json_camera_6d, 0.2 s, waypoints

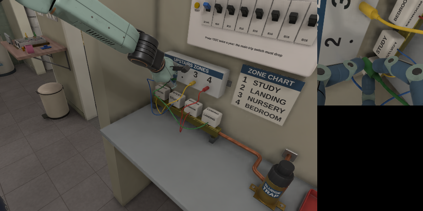R 54 -106 749, 39 19 90, -59 80 8, 13, tips 0 -17 146, 13 5 144, -13 5 144. Camera 584, 3 -82 -56
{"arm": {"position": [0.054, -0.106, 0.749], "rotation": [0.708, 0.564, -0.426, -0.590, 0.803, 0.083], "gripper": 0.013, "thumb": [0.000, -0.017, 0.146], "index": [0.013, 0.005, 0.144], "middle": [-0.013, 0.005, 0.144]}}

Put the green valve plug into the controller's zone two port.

{"arm": {"position": [0.069, -0.110, 0.777], "rotation": [0.711, 0.562, -0.422, -0.578, 0.810, 0.104], "gripper": 0.001, "thumb": [0.000, -0.017, 0.146], "index": [0.001, 0.004, 0.139], "middle": [0.000, 0.003, 0.139]}}
